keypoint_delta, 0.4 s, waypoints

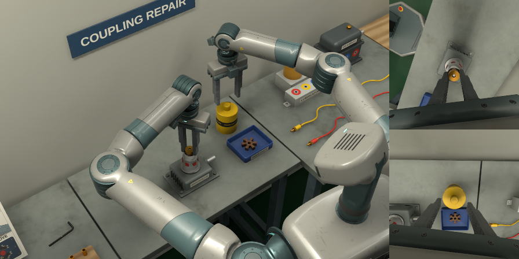R 78 1240 1332, 1 100 0, 89 -1 46, 70. L -53 1251 1102, 0 100 0, -93 0 37, 29. Base. Camera 1394, -2 72 69, 100 3 0

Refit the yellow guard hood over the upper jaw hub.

R500500499499499500499501500 L500499500486500503515500496 B500500500
